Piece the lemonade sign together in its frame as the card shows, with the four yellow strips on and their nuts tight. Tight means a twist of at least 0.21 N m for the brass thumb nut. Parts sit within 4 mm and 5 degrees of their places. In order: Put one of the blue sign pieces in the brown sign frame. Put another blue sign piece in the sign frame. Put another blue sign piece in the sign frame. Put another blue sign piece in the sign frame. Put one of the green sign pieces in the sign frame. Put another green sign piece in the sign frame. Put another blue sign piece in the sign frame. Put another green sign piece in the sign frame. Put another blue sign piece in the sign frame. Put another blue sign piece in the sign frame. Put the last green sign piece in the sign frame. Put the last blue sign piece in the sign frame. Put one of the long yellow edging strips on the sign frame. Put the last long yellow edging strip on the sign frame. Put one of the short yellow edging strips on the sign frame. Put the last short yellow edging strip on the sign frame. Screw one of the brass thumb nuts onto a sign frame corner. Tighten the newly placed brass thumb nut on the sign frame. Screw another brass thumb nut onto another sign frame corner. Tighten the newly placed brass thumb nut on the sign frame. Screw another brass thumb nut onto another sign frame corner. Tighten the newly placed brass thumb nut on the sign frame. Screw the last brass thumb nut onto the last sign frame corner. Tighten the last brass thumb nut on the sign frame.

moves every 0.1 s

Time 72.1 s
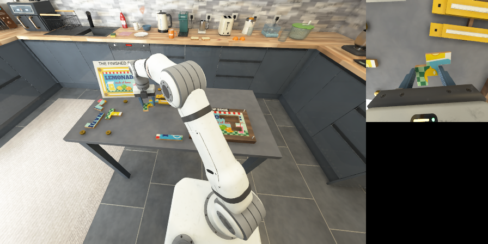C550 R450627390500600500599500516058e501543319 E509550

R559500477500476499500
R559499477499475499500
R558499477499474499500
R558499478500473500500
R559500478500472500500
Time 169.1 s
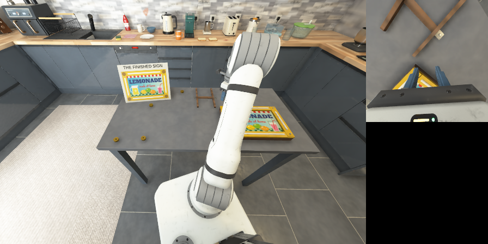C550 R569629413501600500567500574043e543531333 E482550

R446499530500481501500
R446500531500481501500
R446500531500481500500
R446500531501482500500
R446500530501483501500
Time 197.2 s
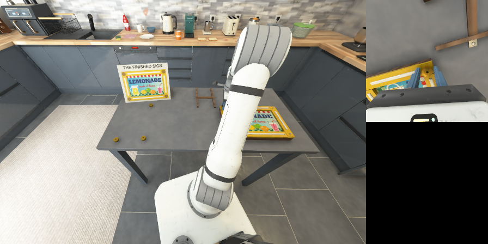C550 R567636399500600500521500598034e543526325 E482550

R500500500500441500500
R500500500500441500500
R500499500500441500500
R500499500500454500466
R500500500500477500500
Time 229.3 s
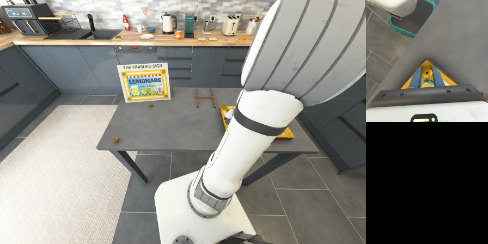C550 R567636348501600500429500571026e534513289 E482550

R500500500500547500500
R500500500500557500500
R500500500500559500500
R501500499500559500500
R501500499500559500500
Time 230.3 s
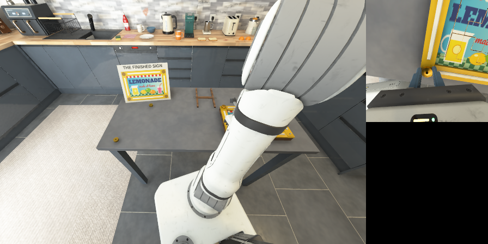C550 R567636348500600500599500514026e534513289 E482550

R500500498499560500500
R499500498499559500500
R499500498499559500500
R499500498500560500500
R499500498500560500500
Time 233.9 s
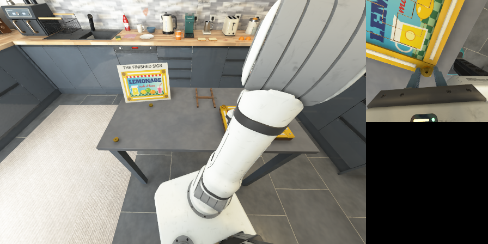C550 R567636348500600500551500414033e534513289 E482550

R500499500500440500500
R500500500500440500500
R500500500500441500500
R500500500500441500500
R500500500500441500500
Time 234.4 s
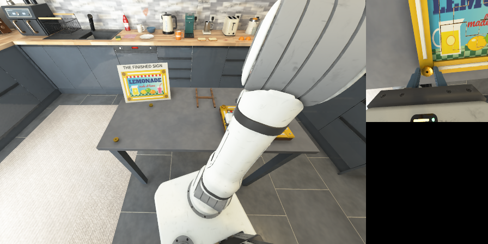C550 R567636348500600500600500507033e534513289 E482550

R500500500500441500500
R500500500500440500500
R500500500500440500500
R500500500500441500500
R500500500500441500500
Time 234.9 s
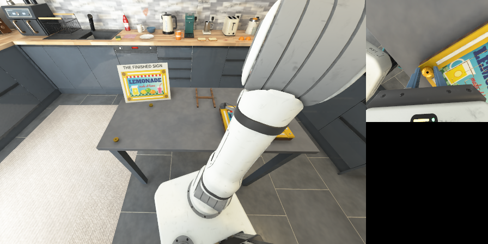C550 R567636348500600500548500588033e534513289 E482550

R500500500500441500500
R500499500500441500500
R500499500500440500500
R500500500500444500466
R500500500501465500500
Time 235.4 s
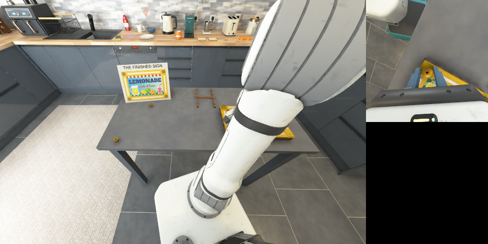C550 R567636348500600500436500577033e534513289 E482550

R500500500
hold
hold
hold
R500500500499504500500
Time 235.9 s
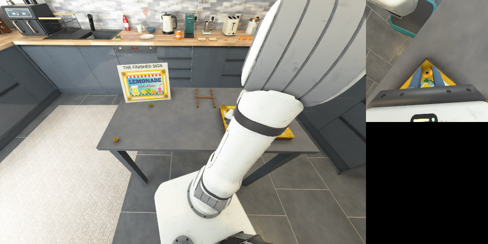C550 R567636348500600501428500569026e534513289 E482550

R500500500499524500500
R500500500500547500500
R500500500500557500500
R500500500500559500500
R500500499500559500500
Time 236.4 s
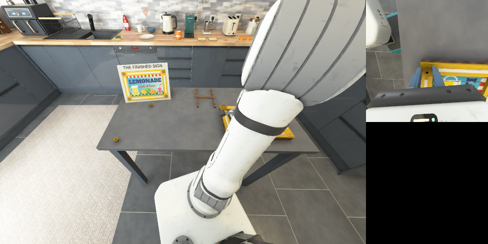C550 R567636348500600500499500600026e534513289 E482550

R500500499500559500500
R500500499499560500500
R500500499499560500500
R500500499499559500500
R500500498499559500500
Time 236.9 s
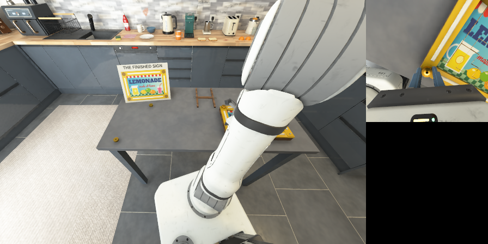C550 R567636348500600500589500546026e534513289 E482550

R500500498500560500500
R499500498500560500500
R499500498500559500500
R499500498499559500500
R499500498499560501500
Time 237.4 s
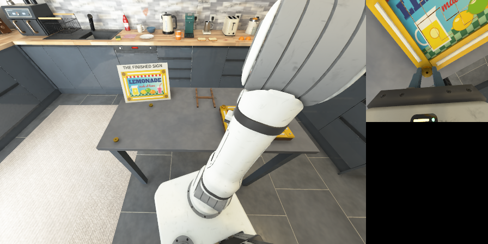C550 R567636348500600500587500450026e534513289 E482550

R499500498500560501500
R498500499500559500500
R498500499500559500500
R498500499500560501500
R498500499500560501500
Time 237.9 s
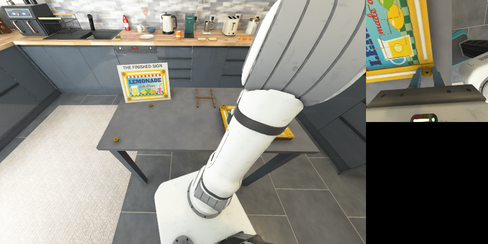C550 R567636348500600500494500400026e534513289 E482550

R498500499500559500500
R498500500500559500500
R499500500500560500500
R499500500500560500500
R499500500500559500500
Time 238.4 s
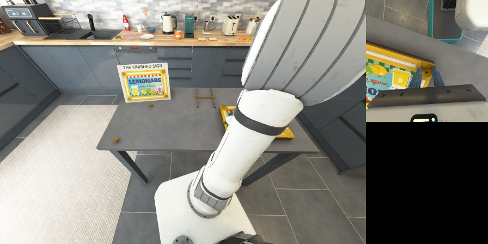C550 R567636348500600500404500472026e534513289 E482550

R499500500500555500500
R499500500500535500500
hold
R500500500500502500500
hold
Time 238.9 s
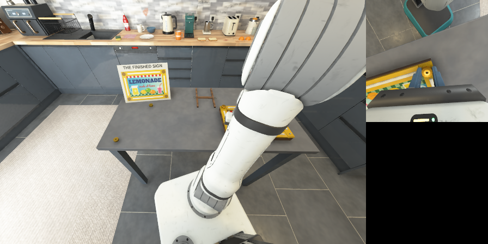C550 R567636348500600500403500524026e534513289 E482550

R500500500500500500514
R500500500500500500507
hold
hold
R500500500500496500500
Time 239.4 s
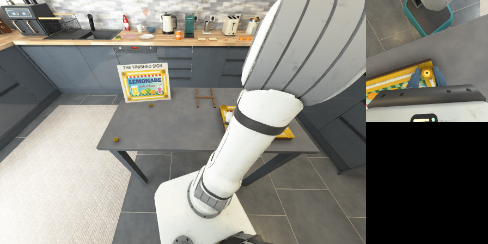C550 R567636348500600500403500524033e534513289 E482550

R500500500500476500500
R500500500500454500500
R500499500501444500500
R500499500501443500500
R500500500500443500500
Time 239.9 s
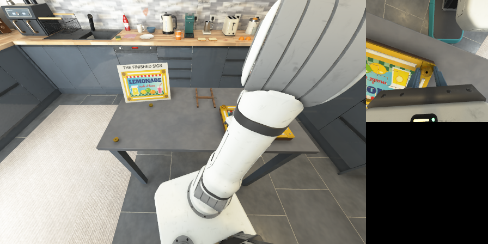C550 R567636348500600501414501450033e534513289 E482550

R500500500499443500500
R500500500500442500500
R499500500500442500500
R500500500500443500500
R500500500500443500500
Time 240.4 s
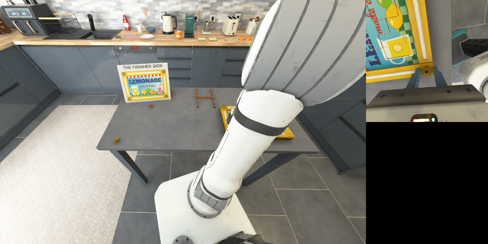C550 R566636348500600501493501400033e534513289 E482550

R500500500500443500500
R500500500500442500500
R500500500499442500500
R500500500499447500467
R500499500500467500500
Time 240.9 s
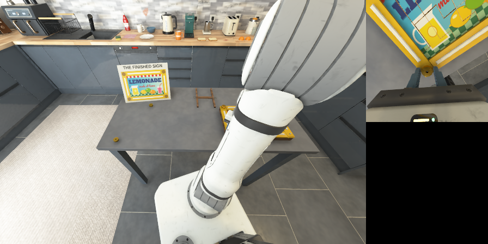C550 R566636348500600500588500453033e534513289 E482550

R500499500500488500500
R500500500500498500500
R500500500500503500500
R500500500500522500500
R500500500500543500500
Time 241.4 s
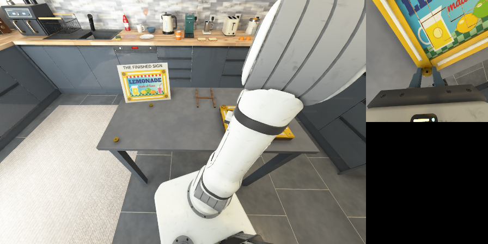C550 R567636348500600500591500458026e534513289 E482550

R500500500500553500500
R500499500500554500500
R500499500500553500500
R500499500500554500500
R501499500500554500500
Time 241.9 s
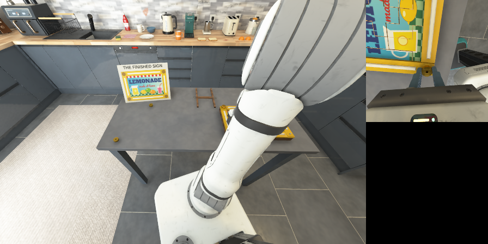C550 R566636348499600500506500400026e534513289 E482550

R501499499500554500500
R501499499500554500500
R501499499500554500500
R500499499500554500500
R500499499500552500500
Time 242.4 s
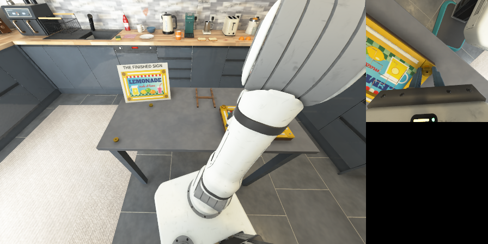C550 R567636348500600501419500441026e534513289 E482550

R500499499500541500500
R500499498499530500500
R500499498499525500500
R500499498500524500500
R499499498500525500500
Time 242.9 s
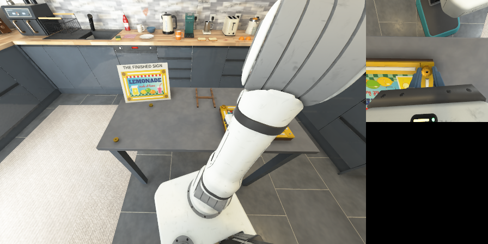C550 R567636348500600501400500495026e534513289 E482550

R499499498500524500500
R499499499499515500500
hold
hold
R499499500500501500514
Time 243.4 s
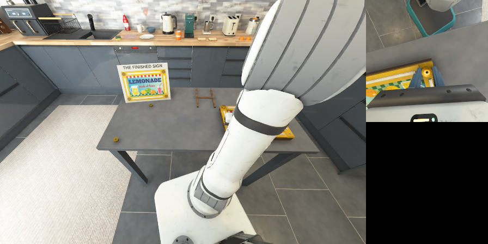C550 R567636348501600500401501516026e534513289 E482550

R499499500500501500507
hold
hold
hold
hold
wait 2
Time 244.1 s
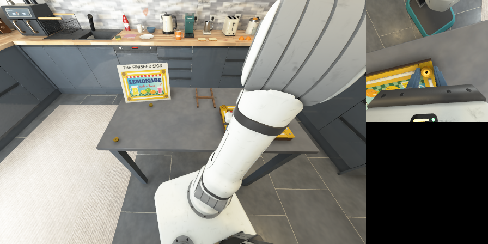C550 R566636348501600500401501517033e534513289 E482550

R500493500
R499485500500500501509
R492483504500496501500
R482485510500491500500
R466492518500482500500
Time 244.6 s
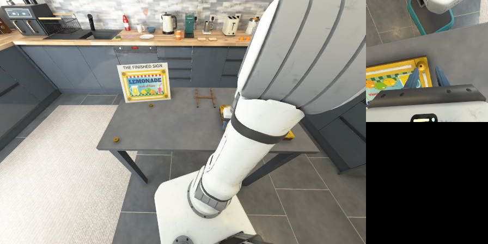C550 R561629351500600500400500508042e531512285 E482550

R454497524500472500500
R447500529500464500500
R444500531500458501500
R442500531500453501500
R442500531500451501500
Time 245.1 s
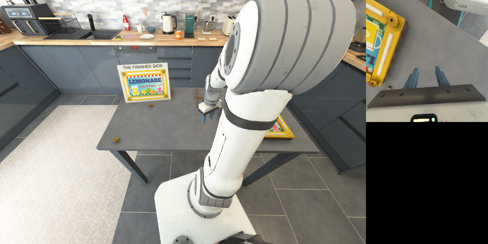C550 R535629365501600500416501446042e528513291 E482550

R442500531500449501500
R442500532500446501500
R442501532500445501500
R442501531500445501500
R442500531500445501500
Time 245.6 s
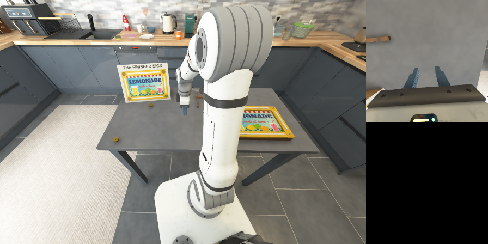C550 R500629383501600500510500400042e520517307 E482550

R442500532500445501500
R442501532500446501500
R442501532500448501500
R442500531500450501500
R442501531500453501500
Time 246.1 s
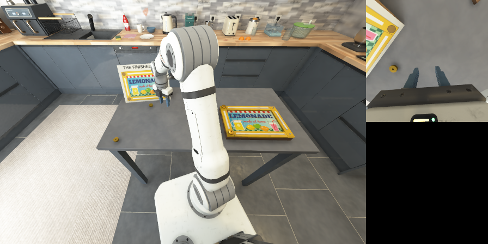C550 R469629399501600500587499451042e506526323 E482550

R443501532500458501500
R445502531500463501500
R454509525500472501500
R466517518500482500500
R481519511500491500500
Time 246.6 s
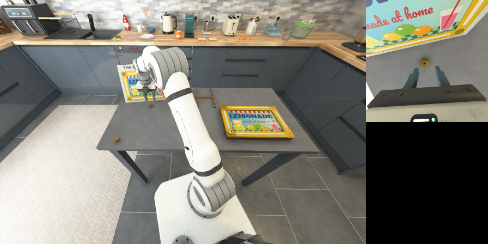C550 R445633412501600499600499502042e491541337 E482550

R492517505
R499510501
R501503500501501501500
hold
hold
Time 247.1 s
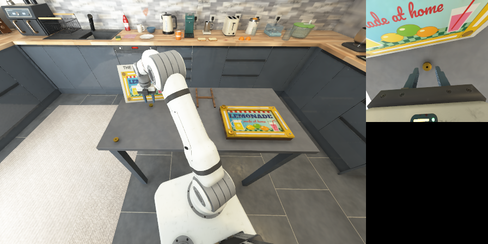C550 R444637412500600500600500502042e489544339 E482550

R500504500
R500509499
R500514499
R500516499
R501515500
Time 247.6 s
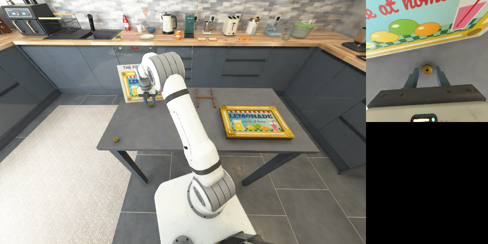C550 R444643412500600500600500502042e488545340 E482550

R501511500
hold
hold
R500500500500500500460
R500500500500500500460
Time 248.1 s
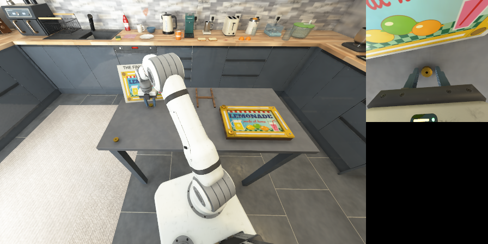C550 R444645412500600500600500502042e488546341 E482550

R500500500500500500460
R500499500500500500464
hold
hold
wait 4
R500492499
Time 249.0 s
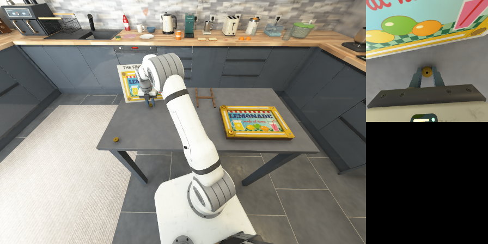C550 R444645412500600500600500502026e488546341 E482550

R501483499
R504468499
R511457499500499500500
R526455498500497500500
R541463496500493500500
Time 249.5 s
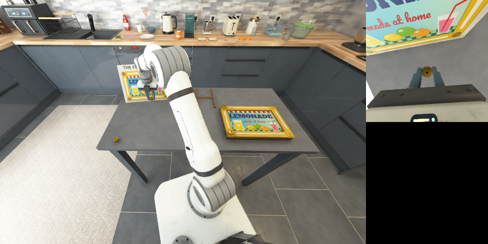C550 R447630412500600500600500503026e494539335 E482550

R553477495499489500500
R560490495499487499500
R564497495500485499500
R564499494500483499500
R564499494500482500500
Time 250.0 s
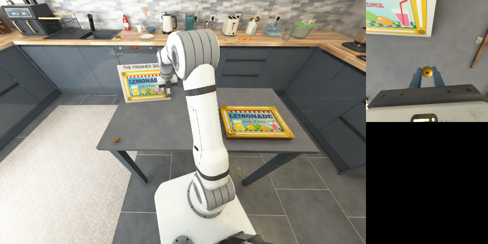C550 R481622409500600500596500529026e509528328 E482550

R564500495500481500500
R564500494500480499500
R563500494500479499500
R563500495500478499500
R564500495500478499500
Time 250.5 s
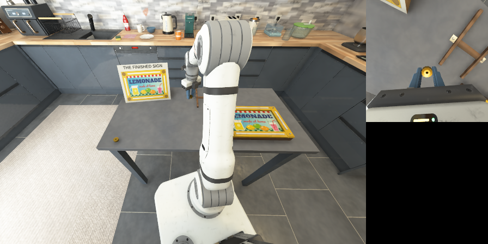C550 R516622407499600500578500563026e523524323 E482550

R564500495500478499500
R564500495500477499500
R564500495500477500500
R564499495500477500500
R564499495500477499500
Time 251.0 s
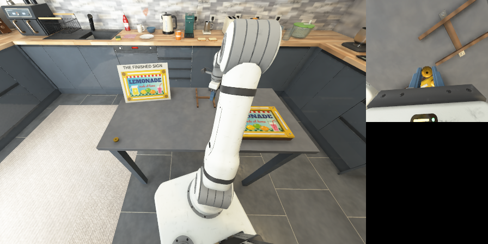C550 R547622404499600500549500587026e536523321 E482550

R564500495500477499500
R563501495500477499500
R564500495500478499500
R564500495500478499500
R564500495500479500500
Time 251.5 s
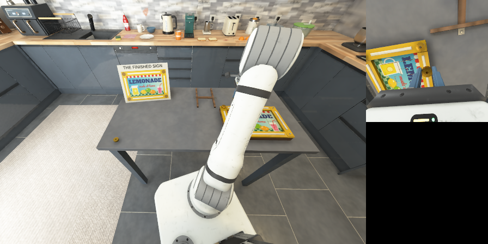C550 R585622401500600500504500600026e549527324 E482550

R563500495500480500500
R563500495500480499500
R564500495500481499500
R564500495500482499500
R564500495501483500500
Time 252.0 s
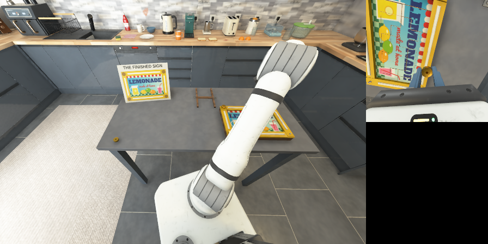C550 R619622399500600500469500595026e566536328 E482550

R562500495501485500500
R554501496500488499500
R543503497500491499500
R526507498500495499500
R512511499
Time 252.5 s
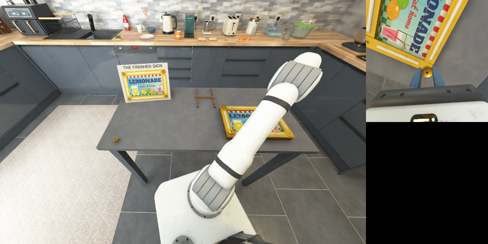C550 R644623397500600500451500587026e581549331 E482550

R504508500
R501502500500500500500
hold
hold
R502505502
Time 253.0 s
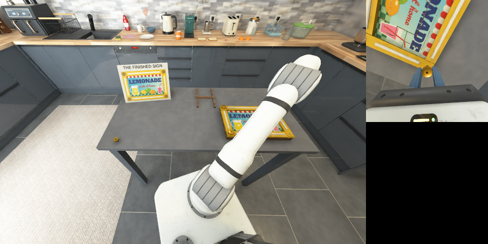C550 R646625397500600500450500587026e582550331 E482550

R504510503
R505512503
R503511502
R501510501
R501508501
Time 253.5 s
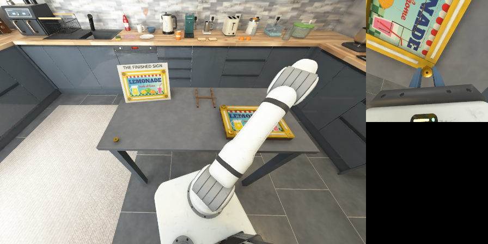C550 R648631398500600500450500587026e584553333 E482550

R500505500
R500503500
R500503500
R500503500
R500503500
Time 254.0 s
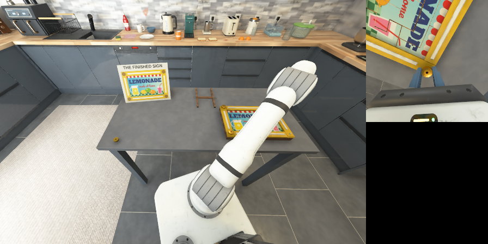C550 R648634398500600500450500587026e585554333 E482550

R500503500
R500503500
R500503500
hold
hold
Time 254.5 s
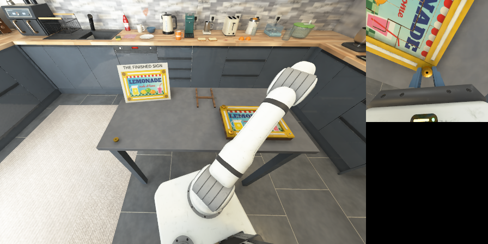C550 R648635398500600500450500587026e585554334 E482550

R500500500500524500500
R500500500500549500500
R500500500500559500500
R500500500500559500500
R500500499500559500500
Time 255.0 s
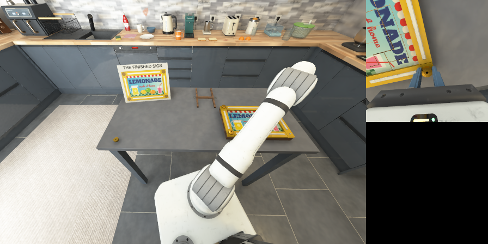C550 R648635398500600500527500596026e585554334 E482550

R500500499500559500500
R500500499499560500500
R500500499499560500500
R500500499500559500500
R500500499500559500500
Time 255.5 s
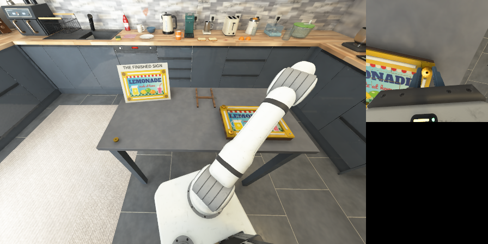C550 R648635398500600500598500519026e585554334 E482550

R499500499499559500500
R499500499500560500500
R499500499500560500500
R499500499500559501500
R499500499500559501500
